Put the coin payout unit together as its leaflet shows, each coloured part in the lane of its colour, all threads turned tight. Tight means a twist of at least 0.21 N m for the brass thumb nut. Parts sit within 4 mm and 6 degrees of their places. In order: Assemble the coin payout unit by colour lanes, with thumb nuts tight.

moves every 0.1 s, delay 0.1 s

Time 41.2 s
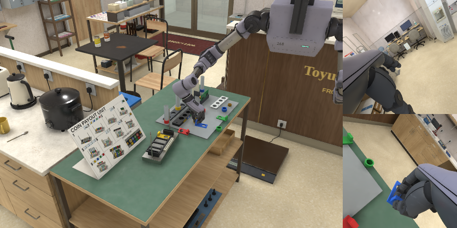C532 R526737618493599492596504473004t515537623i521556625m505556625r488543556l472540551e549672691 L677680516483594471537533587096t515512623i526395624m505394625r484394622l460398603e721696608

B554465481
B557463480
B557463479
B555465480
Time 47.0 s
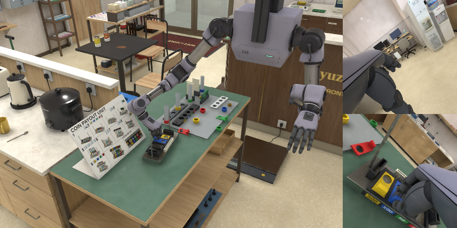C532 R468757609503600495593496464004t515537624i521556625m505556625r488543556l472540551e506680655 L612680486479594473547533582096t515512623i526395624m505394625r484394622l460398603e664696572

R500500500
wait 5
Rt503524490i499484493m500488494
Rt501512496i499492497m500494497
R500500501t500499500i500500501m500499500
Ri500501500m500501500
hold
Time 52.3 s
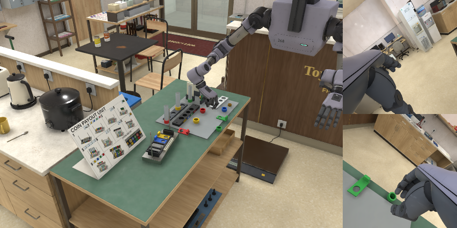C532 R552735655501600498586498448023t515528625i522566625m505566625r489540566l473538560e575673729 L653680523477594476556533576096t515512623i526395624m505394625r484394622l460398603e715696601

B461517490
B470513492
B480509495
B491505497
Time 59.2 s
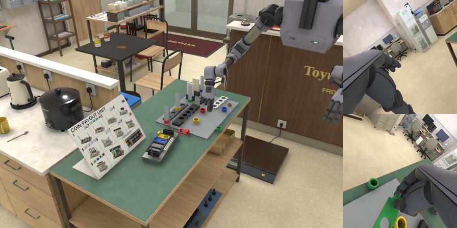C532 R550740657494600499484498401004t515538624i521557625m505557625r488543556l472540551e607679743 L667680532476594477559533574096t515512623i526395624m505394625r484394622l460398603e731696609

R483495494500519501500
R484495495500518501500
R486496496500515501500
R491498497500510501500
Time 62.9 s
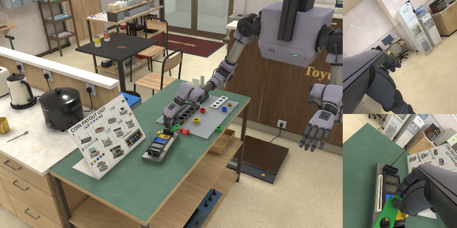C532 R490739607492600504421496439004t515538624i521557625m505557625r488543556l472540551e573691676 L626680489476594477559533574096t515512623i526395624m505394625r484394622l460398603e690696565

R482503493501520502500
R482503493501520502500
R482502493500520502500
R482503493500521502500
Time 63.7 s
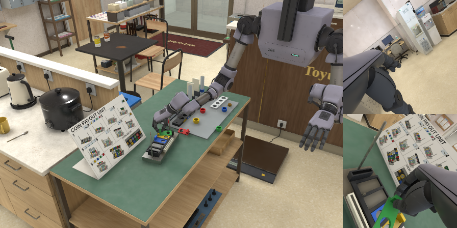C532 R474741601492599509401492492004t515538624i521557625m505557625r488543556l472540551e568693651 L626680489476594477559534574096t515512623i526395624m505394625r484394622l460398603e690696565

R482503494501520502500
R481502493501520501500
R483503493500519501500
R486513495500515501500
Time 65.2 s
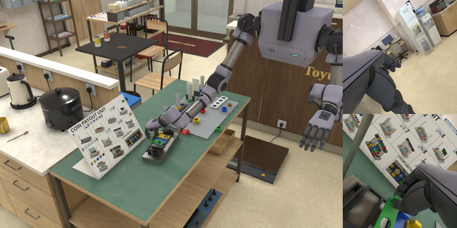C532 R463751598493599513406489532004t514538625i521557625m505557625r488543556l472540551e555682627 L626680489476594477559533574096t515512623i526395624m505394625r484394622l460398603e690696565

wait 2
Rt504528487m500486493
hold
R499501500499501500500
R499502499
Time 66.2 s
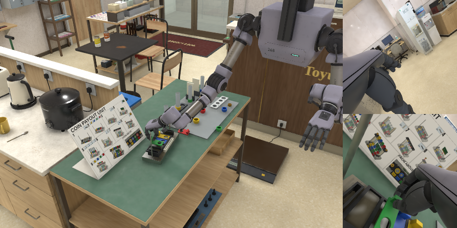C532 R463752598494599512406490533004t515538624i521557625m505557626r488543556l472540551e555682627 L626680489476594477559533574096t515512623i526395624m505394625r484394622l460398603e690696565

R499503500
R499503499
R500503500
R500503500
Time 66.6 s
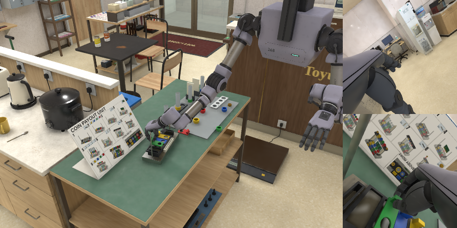C532 R463753598495599511407491535004t515538624i521557625m505557626r488543556l472540551e554681626 L626680489476594477559533574096t515512623i526395624m505394625r484394622l460398603e690696565

R501503499
R501501498
R501501497
R501502499
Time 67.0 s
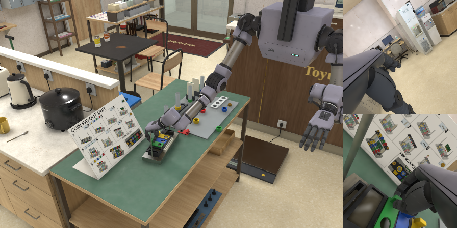C532 R464754597495599511407491535004t515538624i521557625m505557626r488543556l472540551e554681625 L626680489476594477559533574096t515512623i526395624m505394625r484394622l460398603e690696565

R500502500499501500500
R500503501498501499500
R499503501497500499500
R499502502496499500500
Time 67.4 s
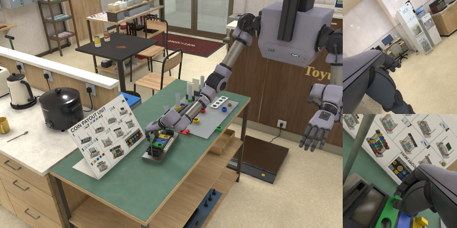C532 R464755597495599510407492536004t514538624i521557625m505557626r488543556l472540551e554680625 L626680489476594477559533574096t515512623i526395624m505394625r484394622l460398603e690696565

R500502502496500500500
R500502501496500500500
R499501501496500500500
R500501502496500500500
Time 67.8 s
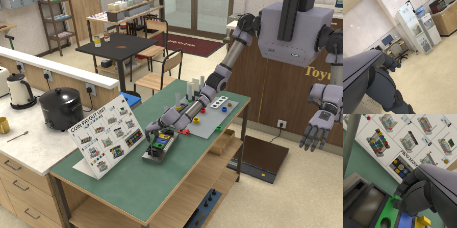C532 R464756597495600506407494536004t514538624i521557625m505557626r488543556l472540551e554682627 L626680489476594477559533574096t515512623i526395624m505394625r484394622l460398603e691696565

R500502502496500500500
R499502501496500500500
R500502501
Rt505528487
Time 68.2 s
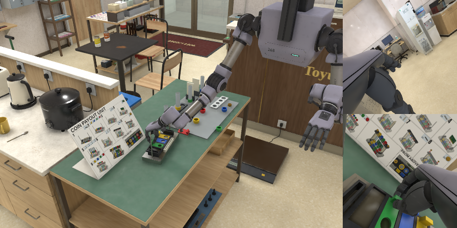C532 R464757598495600499407496536004t514538624i521557625m505557626r488543556l472540551e555683630 L626680489476594477559533574096t515512623i526395624m505394625r484394622l460398603e691696565

R500502501499500500500
hold
R500500500500500500500
hold
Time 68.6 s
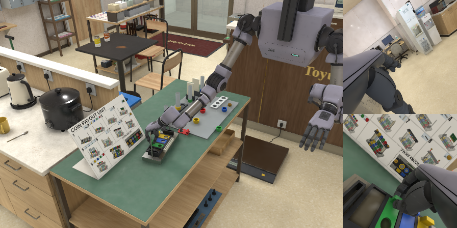C532 R463757598495600497407497536004t515538624i521557625m505556625r488543556l472540551e555683631 L626680489476594477559533574096t515512623i526395624m505394625r484394622l460398603e691696565

hold
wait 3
R500500501t504525489i499486494m500488494
Rt502511497i500494498m500495498
Rt500499500i500501500m500501500
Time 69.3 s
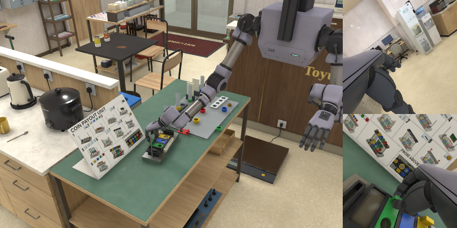C532 R464757598495600498407496536004t515537625i521557625m505556626r488543556l472540551e555683631 L626680489476594477559533574096t515512623i526395624m505394625r484394622l460398603e690696565

hold
Ri500501500m500501500
Rt500500499
Rt500499500i500502500m500502500
Rt500494500i501505500m500506500r500499502l500499502
Rt500491500i501508500m500508500r500499505l501498505
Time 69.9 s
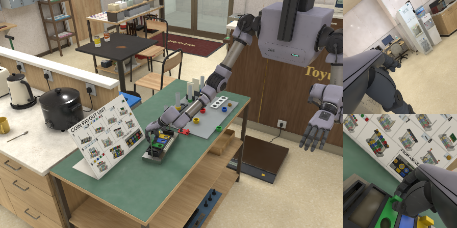C532 R464757598495600498407496536009t515535625i522559626m505559626r488543556l472540551e555683631 L626680489476594477559533574096t515512623i526395624m505394625r484394622l460398603e690696565

Rt500494500i500505500r500497506l501497506
Rm500502500r500498506l500499505
Rr500499505l500500504
hold
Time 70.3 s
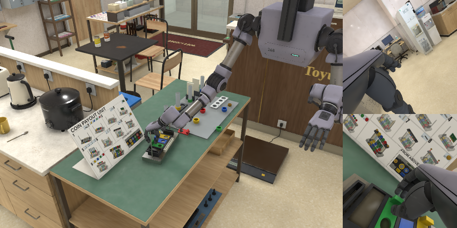C532 R463757598495600498407496536024t515527625i522566626m505566626r489540563l473538557e555683631 L626680489476594477559533574096t515512623i526395624m505394625r484394622l460398603e690696565

Rr500500502
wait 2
R500499500
R500491500
R501480500
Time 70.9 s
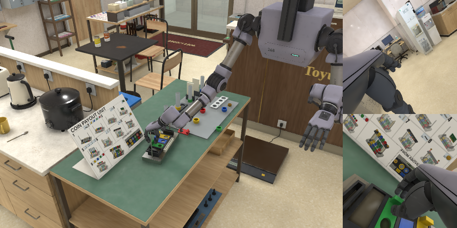C532 R464757598495600498407496536024t515527625i522566626m505566626r489540566l473538559e555683631 L626680489476594477559533574096t515512623i526395624m505394625r484394622l460398603e690696565

R503468499501500499500
R506460499503499498500
R514458497506499497500
R524461496510499496500
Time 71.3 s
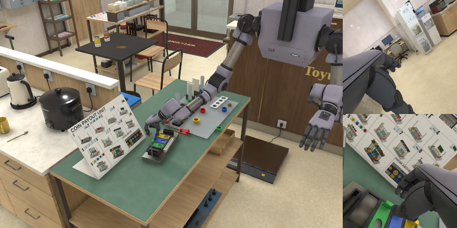C532 R465743598497600500406497535024t515527625i522566626m505566626r489540566l473538559e558686635 L626680489476594477559533574096t515512623i526395624m505394625r484394622l460398603e691696565

R534467494513498494500
R538474493515497493500
R539478494516497493500
R539479494516498493500
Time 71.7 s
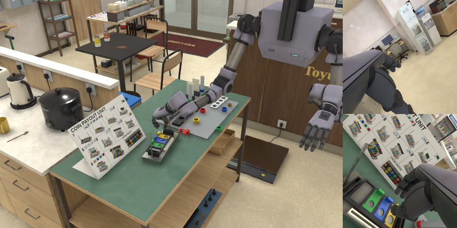C532 R479730596504598518405498532024t515527625i522566626m505566626r489540566l473538559e564688632 L626680489476594477559533574096t515512623i526395624m505394625r484394622l460398603e690696565

R534482494514498494500
R528486495512498495500
R518491497508499496500
hold
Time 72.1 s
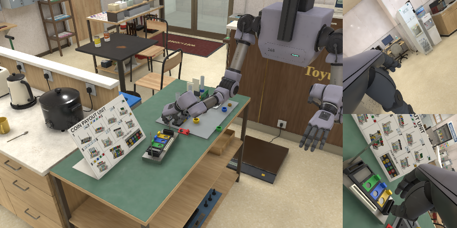C532 R492723595510593535404499529024t515527625i522566626m505566626r489540566l473538559e571689625 L626680489476594477559533574096t515512623i526395624m505394625r484394622l460398603e690696565

hold
hold
hold
hold
hold
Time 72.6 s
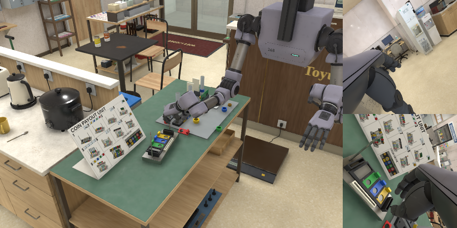C532 R493722595511592537404500529024t515527625i522566626m505566626r489540566l473538559e572688624 L626680489476594477559533574096t515512623i526395624m505394625r484394622l460398603e690696565

R500500499
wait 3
B499502497
B493508485
B485518467
B478528449
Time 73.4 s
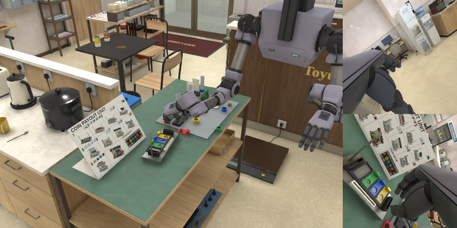C532 R494722596512592537405500530024t515527625i522566626m505566626r489540566l473538559e573688624 L625680489475594477560534573096t515512623i526395624m505394625r484394622l460398603e691696564

B475533442
B475533443
B479527452
B487517469
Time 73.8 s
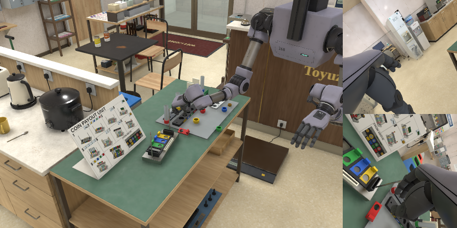C532 R507722619517592534410500544024t515527625i522566626m505566626r489540566l473538559e589688635 L621680492472594481570533563096t515512623i526395624m505394625r484394622l460398603e696696557

hold
hold
hold
hold
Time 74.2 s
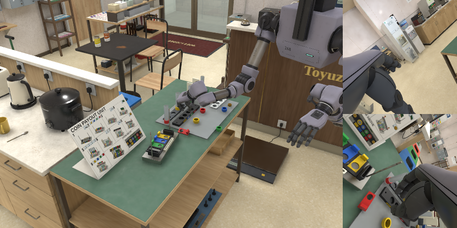C532 R512722626519592533413500549024t515527625i522566626m505566626r489540566l473538559e595688637 L619680494471594483573533559096t515512623i526395624m505394625r484394622l460398603e698696554

hold
hold
R500513500
R501528499
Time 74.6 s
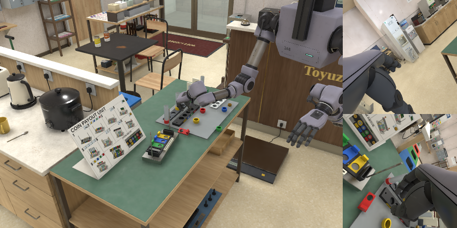C532 R512722626519592533413500549024t515527625i522566626m505566626r489540566l473538559e595688637 L619680494471594483573533559096t515512623i526395624m505394625r484394622l460398603e698696554

R502542499
R501547499
R501545500
R501538500
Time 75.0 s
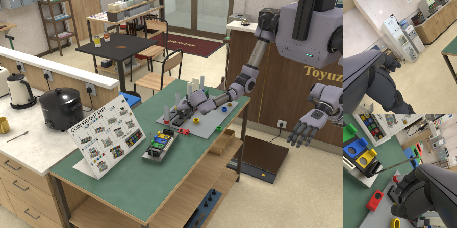C532 R512737626519592534413500549024t515527625i522566626m505566626r489540566l473538559e596689637 L619680494471594483573533559096t515512623i526395624m505394625r484394622l460398603e698696554

R501527499
R500516499
R499506500
R499502500500500501500
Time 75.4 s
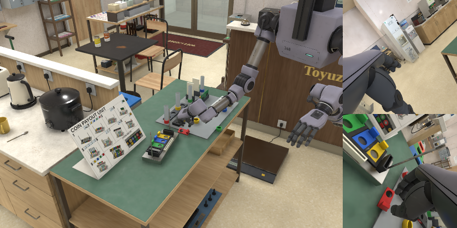C532 R513749626519592534413500549024t515527625i522566626m505566626r489540566l473538559e595688637 L619680494471594483573533559096t515512623i526395624m505394625r484394622l460398603e698696554

hold
R501500500
hold
hold
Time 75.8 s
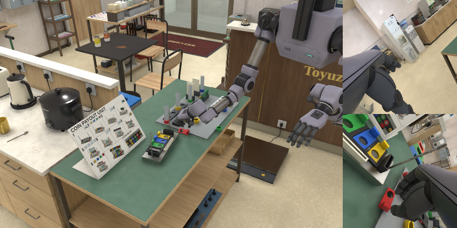C532 R512750626518592534413499549024t515527625i522566626m505566626r489540566l473538559e595688637 L619680494471594483573533559096t515512623i526395624m505394625r484394622l460398603e698696554

R501508502
R502516504500499500500
R504522507
R505523508
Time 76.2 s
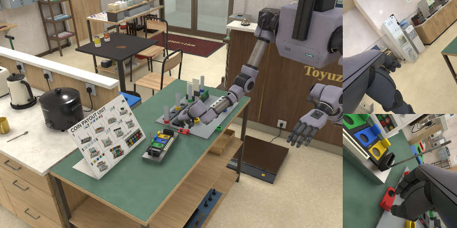C532 R513753626518592534413499549024t515527625i522566626m505566626r489540566l473538559e595688637 L619680494471594483573533559096t515512623i526395624m505394625r484394622l460398603e698696554

R504521507
R503517506
R502511504
R501507503
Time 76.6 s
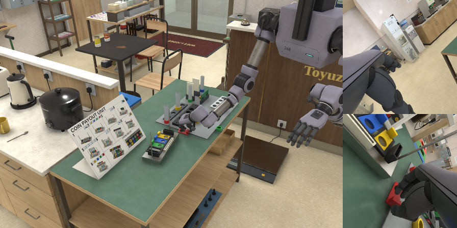C532 R515762629518592534412499548024t515527625i522566626m505566626r489540566l473538559e595688638 L619680494471594483573533559096t515512623i526395624m505394625r484394622l460398603e698696554

R501504502
hold
hold
hold
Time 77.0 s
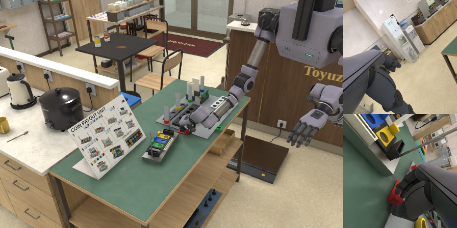C532 R515764630518592534412499548024t515527625i522566626m505566626r489540566l473538559e595688638 L619680494471594483573533559096t515512623i526395624m505394625r484394622l460398603e698696554

Rt500505500i500496500m500495500
Rt500506500i499494500m500494500
Rt500506500i499494500m500494500
Rt500506500i499494500m500494500
Rt500505500i499494500m500494500
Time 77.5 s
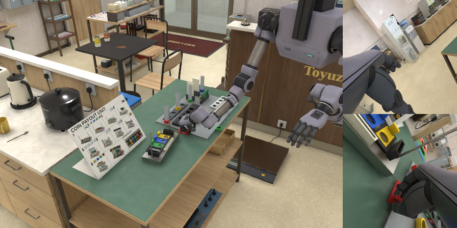C532 R515764630518592534412499548011t515533625i522560626m505559626r489540566l473538559e595688638 L619680494471594483573533559096t515512623i526395624m505394625r484394622l460398603e698696554

Rt500506499i499493499m500493499
Rt501507498i500496499m500496498
Rt502518493i499492496m500492495r500501498l500500498
Rt504529487i499487494m500488492r500500497
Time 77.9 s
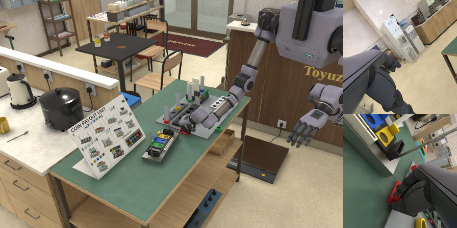C532 R515763630518592534412499548006t515535625i521556626m505556626r489540566l473538559e595688638 L619680494471594483573533559096t515512623i526395624m505394625r484394622l460398603e698696554

Rt504530486i499485493m500486492r500500497l500500498
R500493500r500500497l500500498
R500480500i499484493r500500497l500500498
R500466500500499500500r500500497l500500498
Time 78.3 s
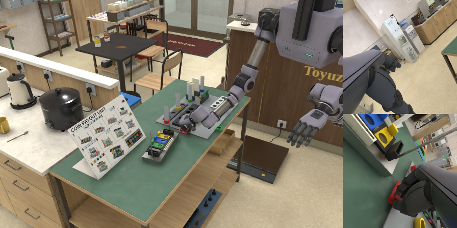C532 R515762630518592534412499548004t515537624i521557625m505556625r489540562l473538556e595689639 L619680494471594483573533559096t515512623i526395624m505394625r484394622l460398603e698696554

R500455501500497500500
R501449503499494499500r500501497l500501498
R501447505499489498500
R501455507500484498500
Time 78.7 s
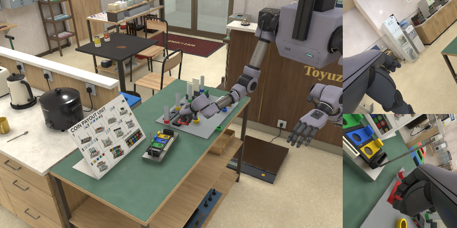C532 R515746631516593534410500544004t515537624i521557625m505556625r489540559l473538554e601692643 L619680494471594483573533559096t515512623i526395624m505394625r484394622l460398603e698696554

R501467508500482497500r500501499l500501498
R502480509500481497500
R501488508499481497500
R501491508499480498500r500501499l500501499
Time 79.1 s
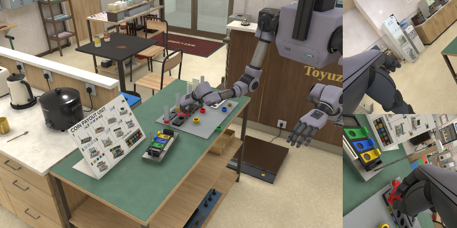C532 R516731634510593536402504518004t515537624i521557625m505556625r488542557l472540552e605694650 L619680494471594483573533559096t515512623i526395624m505394625r484394622l460398603e698696554

R501491509499480498500
R502492509499480497500
R502492508499481497500
R502492508498481497500
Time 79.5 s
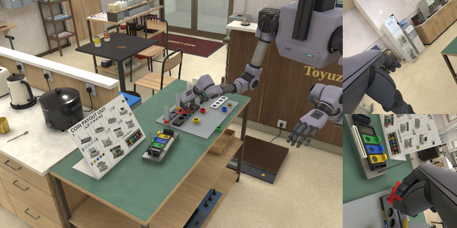C532 R516727638503593537401507490004t515537624i521557625m505556625r488543556l472541551e608696660 L619680494471594483573533559096t515512623i526395624m505394625r484394622l460398603e698696554

R502492509498481497500
R501492509499481498500
R501492509499481498500
R502492508498480497500
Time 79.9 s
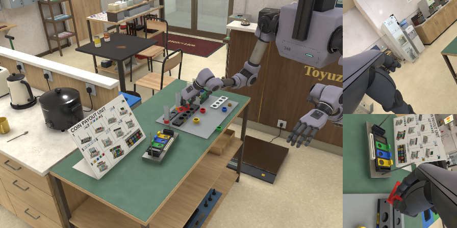C532 R516724641496593536408510463004t515537624i521557625m505556625r488543556l472541551e608695672 L619680494471594483573533559096t515512623i526395624m505394625r484394622l460398603e698696554

R502492509498481497500
R501492509498481497500
R501492509499481497500
R501492509499481497500
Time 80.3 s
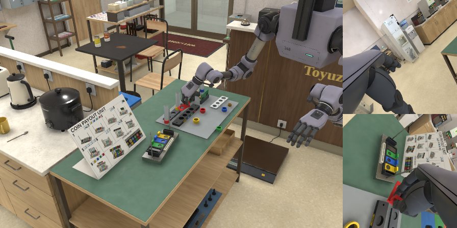C532 R517721644490594532422513439004t515537624i521557625m505556625r488543556l472541551e605691687 L619680494471594483573533559096t515512623i526395624m505394625r484394622l460398603e698696554

R501492509498481497500
R501492510498480497500
R501492510498480497500
R501492510498481497500
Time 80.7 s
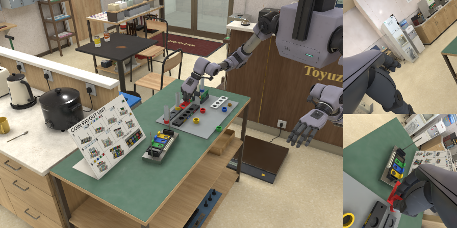C532 R517718647486595528439514422004t515537624i521557625m505556625r488543556l472541551e598681705 L619680494471594483573533559096t515512623i526395624m505394625r484394622l460398603e698696554

R501491509498481497500
R501492509498481497500
R500492510498481497500
R500492510498481498500
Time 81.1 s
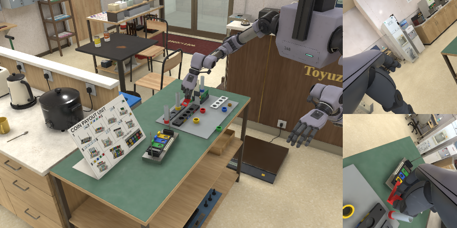C532 R518714651482596521468514407004t515537624i521557625m505556625r488543556l472541551e590662721 L619680494471594483573533559096t515512623i526395624m505394625r484394622l460398603e698696554

R500492510498481498500
R500492510499481497500
R499492510499481497500
R500492510498480497500
